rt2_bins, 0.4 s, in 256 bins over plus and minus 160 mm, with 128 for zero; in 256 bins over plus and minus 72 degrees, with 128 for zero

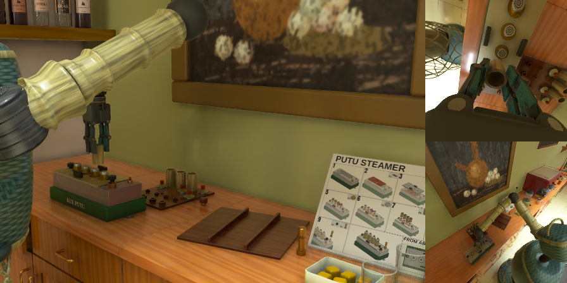R 539 193 217, -1 0 -100, 100 2 -1, 36. Base. Camera -324 -1175 536, 71 68 -19, 69 -72 1

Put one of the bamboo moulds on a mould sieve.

0 131 120 124 128 128 128 183 128 128 128
